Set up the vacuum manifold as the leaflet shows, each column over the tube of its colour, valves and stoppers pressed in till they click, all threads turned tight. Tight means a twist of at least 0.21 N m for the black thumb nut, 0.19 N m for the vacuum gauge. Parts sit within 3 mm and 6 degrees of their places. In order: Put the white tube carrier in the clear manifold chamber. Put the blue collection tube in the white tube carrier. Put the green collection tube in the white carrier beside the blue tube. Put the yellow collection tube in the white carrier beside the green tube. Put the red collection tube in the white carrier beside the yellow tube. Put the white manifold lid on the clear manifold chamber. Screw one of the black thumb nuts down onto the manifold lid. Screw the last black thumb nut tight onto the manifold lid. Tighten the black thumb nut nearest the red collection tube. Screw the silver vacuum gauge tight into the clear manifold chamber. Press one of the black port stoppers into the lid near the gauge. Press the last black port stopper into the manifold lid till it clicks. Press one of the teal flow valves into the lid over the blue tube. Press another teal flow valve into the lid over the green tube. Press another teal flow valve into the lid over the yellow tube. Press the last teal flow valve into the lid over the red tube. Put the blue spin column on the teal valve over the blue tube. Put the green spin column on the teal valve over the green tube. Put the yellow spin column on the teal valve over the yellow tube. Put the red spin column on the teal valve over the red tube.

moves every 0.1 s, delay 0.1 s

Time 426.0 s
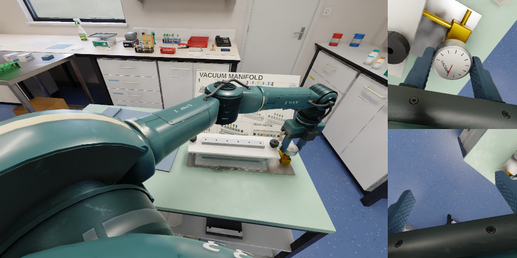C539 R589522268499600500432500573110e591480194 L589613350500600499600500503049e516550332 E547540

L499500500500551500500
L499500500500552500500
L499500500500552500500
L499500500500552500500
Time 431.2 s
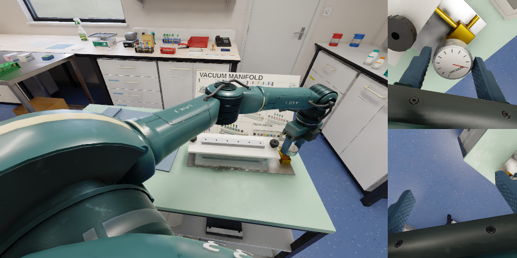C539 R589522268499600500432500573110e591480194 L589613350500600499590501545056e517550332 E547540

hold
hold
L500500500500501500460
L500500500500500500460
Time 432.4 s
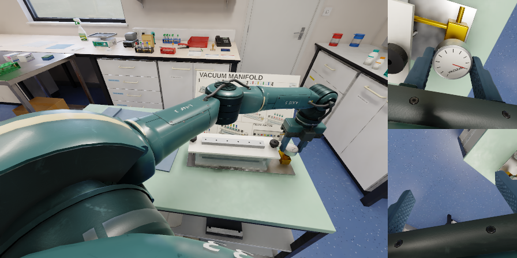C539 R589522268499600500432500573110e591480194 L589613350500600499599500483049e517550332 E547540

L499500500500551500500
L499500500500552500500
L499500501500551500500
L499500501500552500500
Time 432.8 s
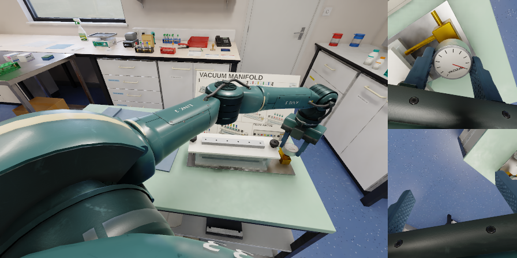C539 R589522268499600500432500573110e591480194 L589613350499600499551500414049e517550332 E547540

L499500501500552500500
L499500501500551500500
L499500501500551500500
L499500501500551500500
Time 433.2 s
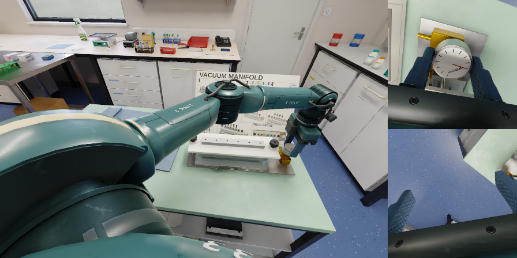C539 R589522268499600500432500573110e591480194 L589613350499600499475499403049e517550332 E547540

L499500501500551500500
L499500501500550500500
L499500501500551500500
L500500501499551500500
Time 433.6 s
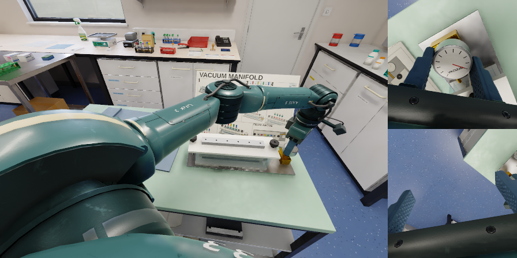C539 R589522268499600500432500573110e591480194 L589613350500600500419500441049e517549332 E547540

L500500501500551500500
L500500501500552500500
L500500501500551500500
L500500501500551500500
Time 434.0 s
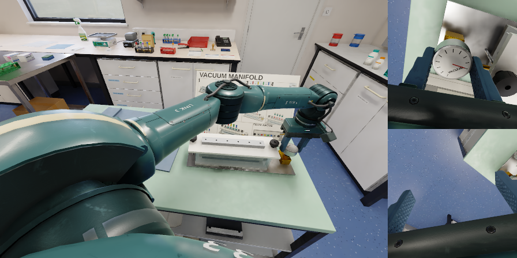C539 R589522268499600500432500573110e591480194 L589613350500600499403500524049e517549332 E547540

L500500501500551500500
L500500500500550500500
L500500500500547500500
L500500500500529500500
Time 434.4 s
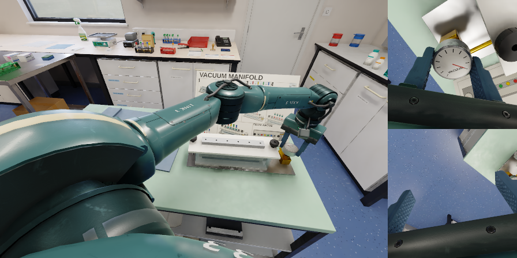C539 R589522268499600500432500573110e591480194 L589613350500600499439501579049e517549332 E547540

L500500500500510500500
hold
hold
L500500501500493500510
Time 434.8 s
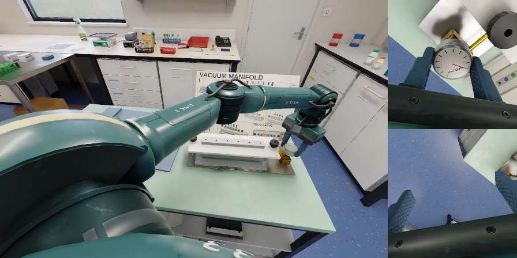C539 R589522268499600500432500573110e591480194 L589613350500600499454501589049e517549332 E547540

L499500500500484500507
L500500500500470500500
L500500500500458500500
L500500499500452500500
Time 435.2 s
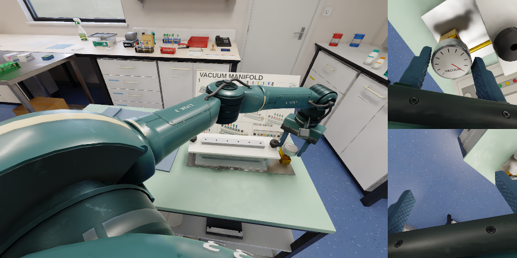C539 R589522268499600500432500573110e591480194 L589613350500600499421500561056e517549332 E547540

L500501500500450500500
L500501500500450500500
L500500500500450500500
L500500500500451500500
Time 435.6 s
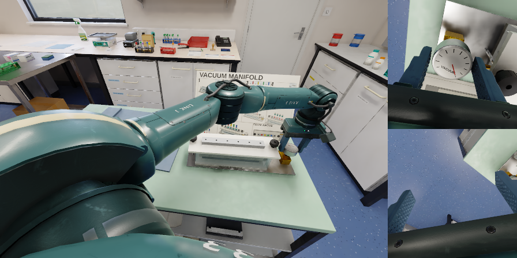C539 R589522268499600500432500573110e591480194 L589613350500600499400500499056e517550332 E547540

L500500500500450500500
L500500500500450500500
L500500500500450500500
L500500500500450500500
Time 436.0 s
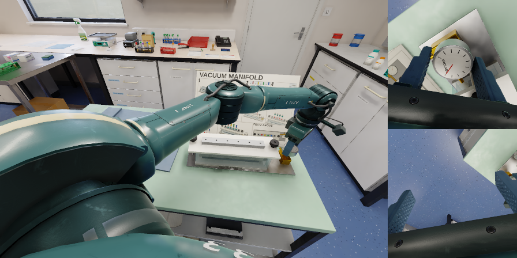C539 R589522268499600500432500573110e591480194 L589613350500600499436499423056e517550332 E547540

L500500500500450500500
L500500500500449500500
L500500500500450500500
L500500500500451500500
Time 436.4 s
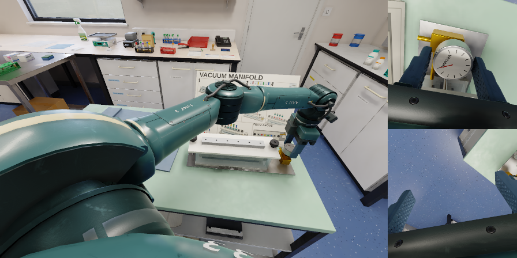C539 R589522268499600500432500573110e591480194 L589613350500600499507499400056e517550332 E547540

L500500500500450500500
L500500500500450500500
L500500500500450500500
L500500500500450500500
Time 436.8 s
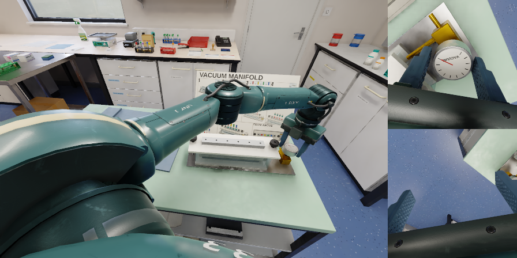C539 R589522268499600500432500573110e591480194 L589613350500600499574499433056e517550332 E547540

L499500499500450501500
L499500499500449501500
L500500500500450500500
L500500500500450500500
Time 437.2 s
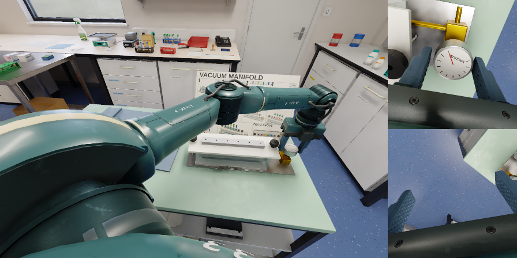C539 R589522268499600500432500573110e591480194 L589613350499600499600501494056e517550332 E547540

L500500500500454500500
L500500500500472500500
hold
L500500500500499500500
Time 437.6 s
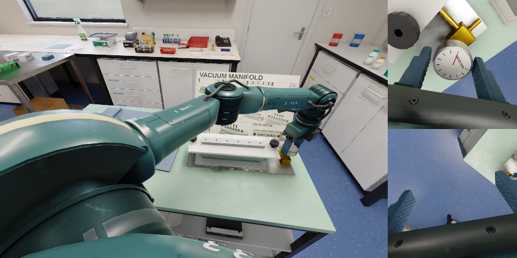C539 R589522268499600500432500573110e591480194 L589613350500600499589501546056e517550332 E547540

hold
L500500500500500500460
L500500500500500500460
L500500500500500500460
L500500500500500500490
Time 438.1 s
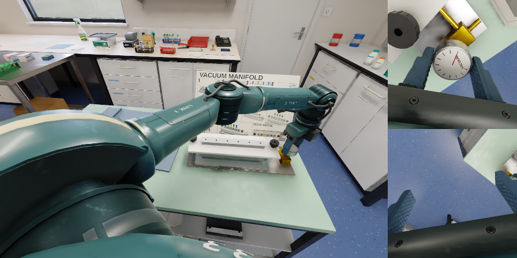C539 R589522268499600500432500573110e591480194 L589613350500600499589501546049e516550332 E547540

L500500500500504500490
L500500500500524500490
L500500500500544500500
L500500500500551500500
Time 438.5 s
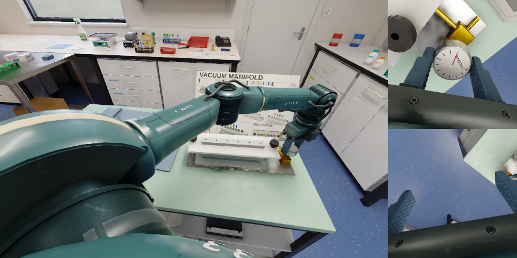C539 R589522268499600500432500573110e591480194 L589613350500600499595501532049e517550332 E547540

L500500500500551500500
L500500500500551500500
L500500500500551500500
L500500500500551500500
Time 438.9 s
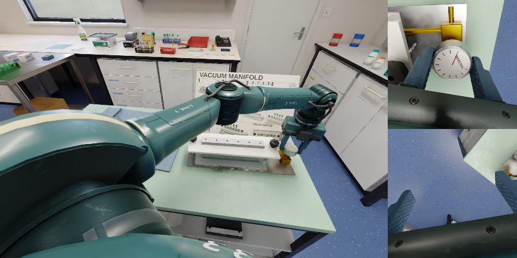C539 R589522268499600500432500573110e591480194 L589613350500600499585500447049e517550332 E547540

L500500500500551500500
L500500500500551500500
L500500500500551500500
L500500500500551500500
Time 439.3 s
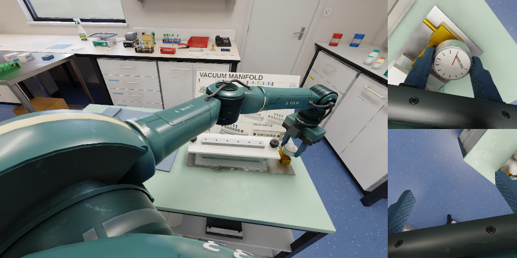C539 R589522268499600500432500573110e591480194 L589613350500600499523499403049e517550332 E547540

L500500501500551500500
L500500501500551500500
L500500501500550500500
L500500501500551500500
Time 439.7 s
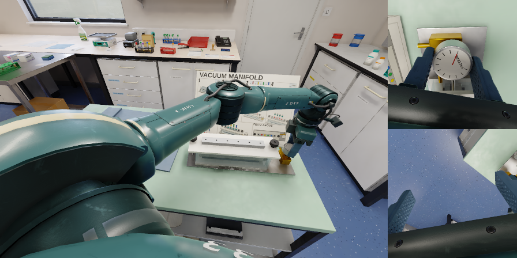C539 R589522268499600500432500573110e591480194 L589613350500600499448499414049e517550332 E547540

L500500501500551500500
L500500500500550500500
L500500500500551500500
L500500500500552500500
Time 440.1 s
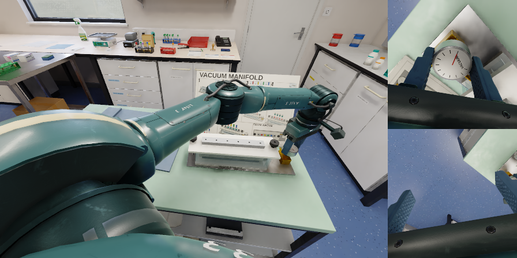C539 R589522268499600500432500573110e591480194 L589613350500600499403500475049e517550332 E547540

L500500500500552500500
L500500500500551500500
L500500500500551500500
L500500500500551500500
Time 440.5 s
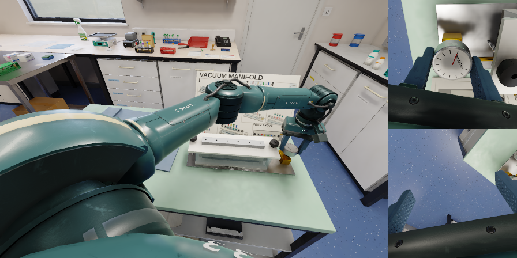C539 R589522268499600500432500573110e591480194 L589613350500600499409500542049e517549332 E547540

L500500500500547500500
L500500500500530500500
L500500500500510500500
hold
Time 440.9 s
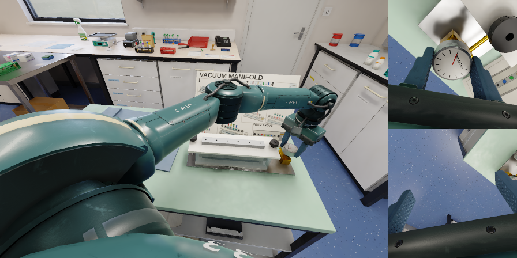C539 R589522268499600500432500573110e591480194 L589613350500600499452501588049e517549332 E547540

hold
L500500500500493500510
L500500500500484500507
L500500500500468500500
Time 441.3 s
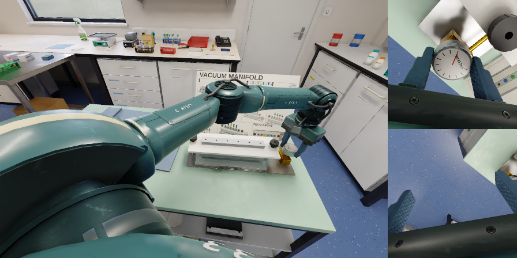C539 R589522268499600500432500573110e591480194 L589613350500600499447501585058e517549332 E547540

L500500500500453500500
L500500500500447500500
L500500500500447500500
L500501500500446500500
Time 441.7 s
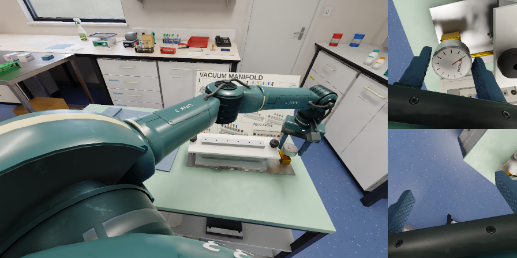C539 R589522268499600500432500573110e591480194 L589613350500600499409500541056e517549332 E547540

L500501500500446500500
L500500500500446500500
L500500500500446500500
L500500500500446500500
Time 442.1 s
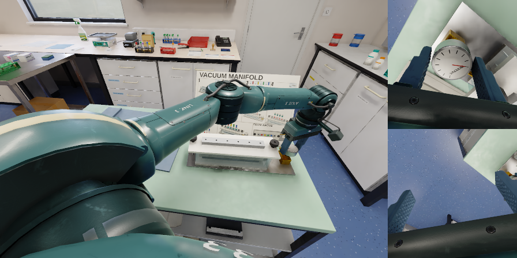C539 R589522268499600500432500573110e591480194 L589613350499600499413499451056e517550332 E547540

L500500500500446500500
L500500500500446500500
L500500500500446500500
L500500500500446500500
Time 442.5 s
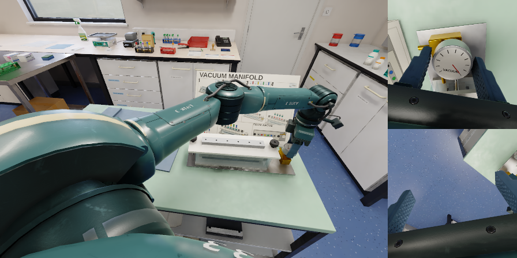C539 R589522268499600500432500573110e591480194 L589613350499600499477499403056e517550332 E547540

L500500500500447500500
L500500500500446500500
L500500500500446500500
L500500500500446500500
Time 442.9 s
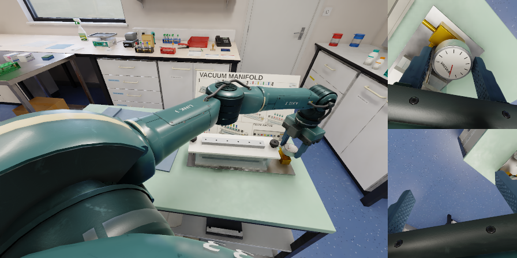C539 R589522268499600500432500573110e591480194 L589613350500600499547499412056e517550332 E547540

L500500500500446500500
L500500500500446500500
L500500500500446500500
L500500500500446500500
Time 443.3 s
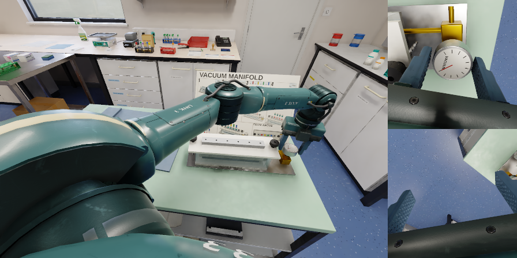C539 R589522268499600500432500573110e591480194 L589613350500600499597500475056e517550332 E547540

L500500500500446501500
L500500500500446501500
L500500500500446500500
L500500500500446500500
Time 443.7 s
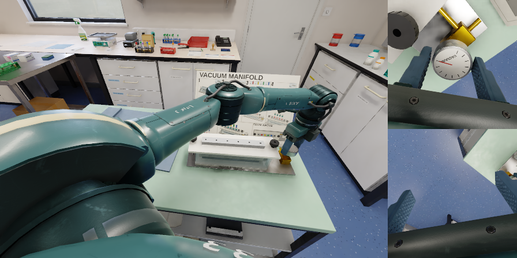C539 R589522268499600500432500573110e591480194 L589613350499600499584501554056e517550332 E547540

L500500500500450500500
L500501500500468500500
L500501500
L500500500
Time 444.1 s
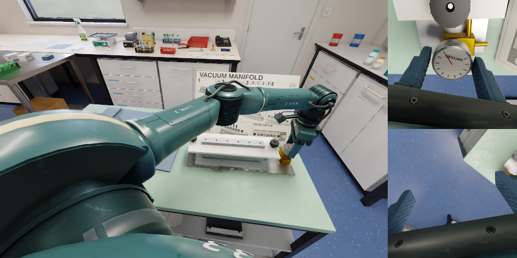C539 R589522268499600500432500573110e591480194 L589613350500600499531501595056e517551332 E547540

hold
L500499500500500500460
L500500500500500500460
L500500500500500500460
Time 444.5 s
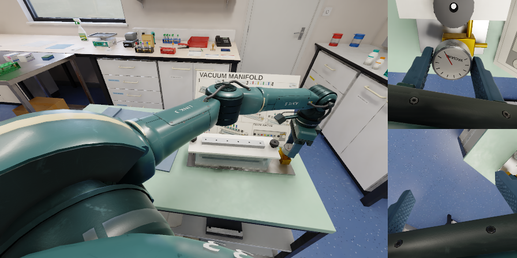C539 R589522268499600500432500573110e591480194 L589613350500600499530501595049e517551332 E547540

L500500500500500500490
L500500500500504500490
L500500500500523500490
L500500500500544500500
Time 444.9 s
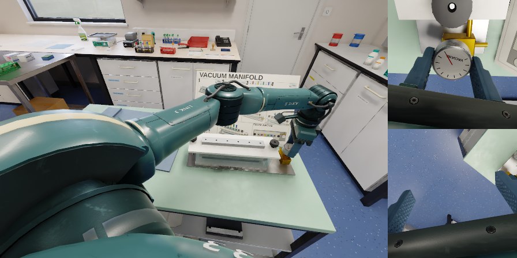C539 R589522268499600500432500573110e591480194 L589613350500600499537501593048e517551332 E547540

L500500500500552500500
L500500500500554500500
L501500500500554500500
L501500500500554500500
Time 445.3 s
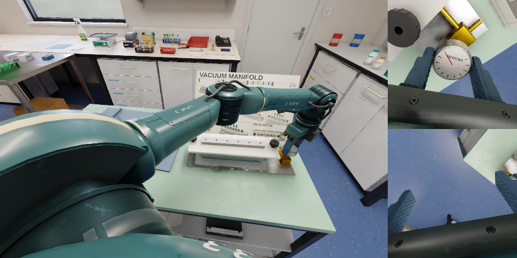C539 R589522268499600500432500573110e591480194 L589613350499600499592501539048e517550332 E547540

L500500500500554500500
L500500499500554500500
L500500499500554500500
L500500499500554500500
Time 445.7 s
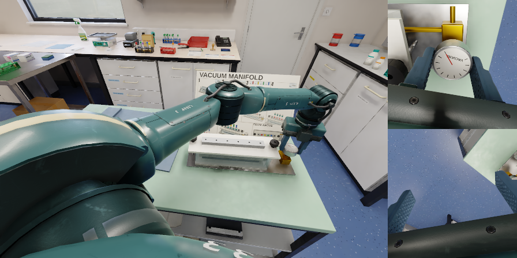C539 R589522268499600500432500573110e591480194 L589613350499600499587500450048e517550332 E547540

L500500499500554500500
L500500499499554500500
L500500499499554500500
L500500499500555500500
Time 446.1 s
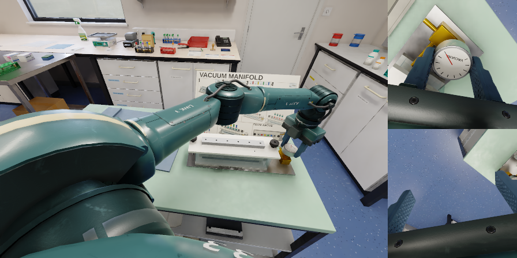C539 R589522268499600500432500573110e591480194 L589613350499600500532500405048e517550332 E547540

L500500499499554500500
L500500499499553500500
L499500499499553500500
L499500499499554500500
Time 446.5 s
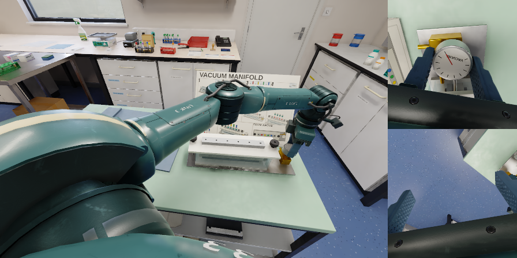C539 R589522268499600500432500573110e591480194 L589614350500600500453500412048e517550332 E547540

L499500499500554500500
L499500499500554500500
L499500499500553500500
L499500500500550500500
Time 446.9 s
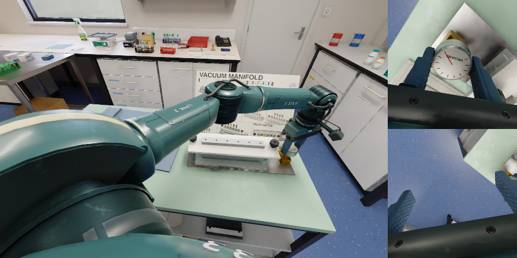C539 R589522268499600500432500573110e591480194 L589614350500600500403500476048e516550332 E547540

L499500500500532501500
hold
hold
hold
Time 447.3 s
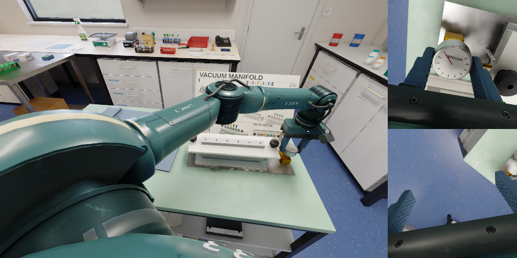C539 R589522268499600500432500573110e591480194 L589614350500600499401500511049e517550332 E547540

L499500499500502500510
L499500499500502500507
hold
hold
L500494501
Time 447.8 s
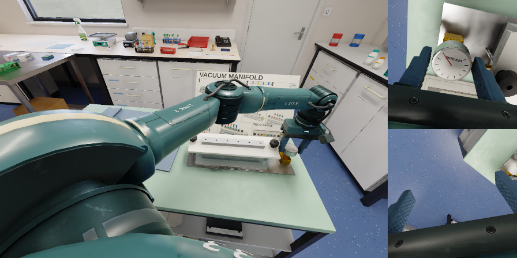C539 R589522268499600500432500573110e591480194 L589614350500600500401500513056e517550332 E547540

L500484501
L494472501500499500500
L483463501500495500500
L467468503500491500500
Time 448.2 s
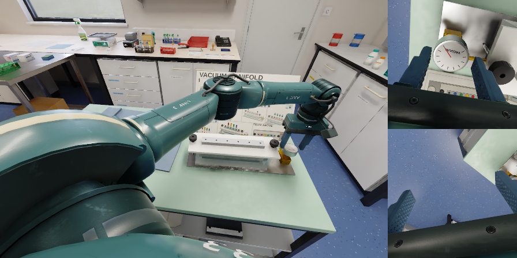C539 R589522268499600500432500573110e591480194 L588607350500600500401500513056e515546334 E547540

L450484505499488500500
L439497506499486500500
L436501505499485501500
L434501505499484501500
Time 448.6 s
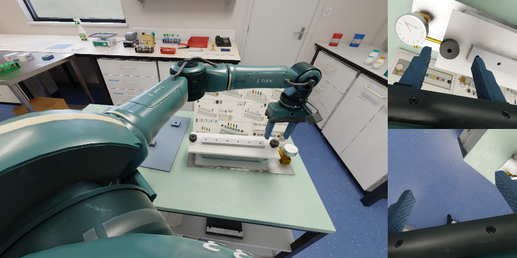C539 R589522268499600500432500573110e591480194 L569598352501600500400501496056e493542347 E547540

L434500505500484501500
L434501505500485501500
L434501505499485501500
L435501506499485500500
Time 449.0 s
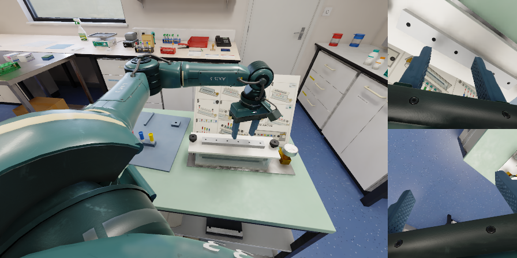C539 R589522268499600500432500573110e591480194 L540598354500600500404500473056e464542352 E547540

L435501506499484500500
L435501505499484501500
L434501505499485501500
L435501505500485501500
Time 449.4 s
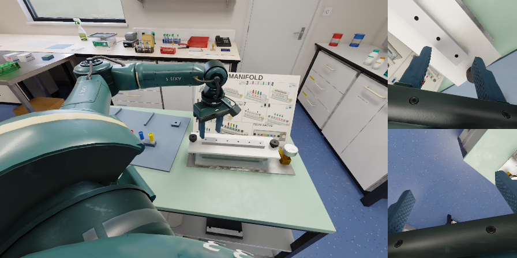C539 R589522268499600500432500573110e591480194 L508598357500600500414500449056e430542343 E547540

L435501506500485501500
L437502506500485501500e453499463
L437505505500485501500e457501461
L436508505499485500500e461501458
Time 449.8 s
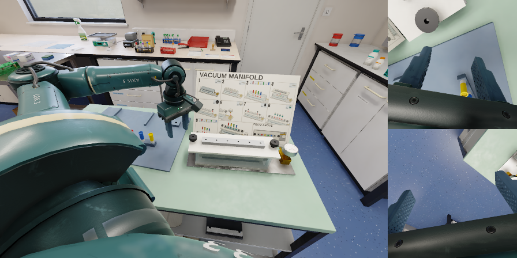C539 R589522268499600500432500573110e591480194 L483598359500600500426500433056e413541331 E547540

L437508505499485500500e467499458
L437509505500485501500e473498459
L436509506500485501500e478498461
L437509505500486501500e483498465
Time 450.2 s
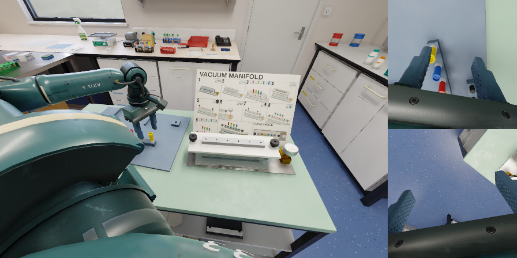C539 R589522268499600500432500573110e591480194 L454601362500600500444500417056e397541312 E547540

L437509505500486500500e486499467
L439510506500485500500e490500473
L442515505500485501500e494500482
L452518504500488501500e496501488
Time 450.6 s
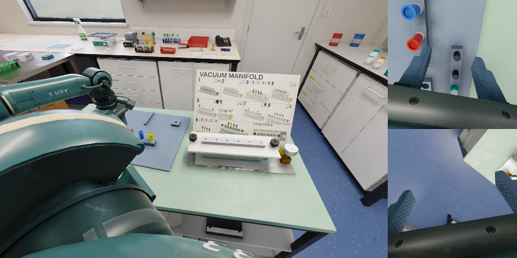C539 R589522268499600500432500573110e591480194 L423605364500600500467500406056e391540296 E547540

L467519503500491500500e498502494
L483514502501494500500e499502497
L494507501e500501500
Le500500501
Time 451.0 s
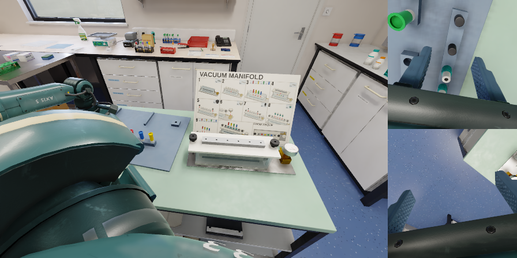C539 R589522268499600500432500573110e591480194 L410613365500600500479500402056e390541294 E547540

L500500500500500501500
hold
hold
L501500500500500500476
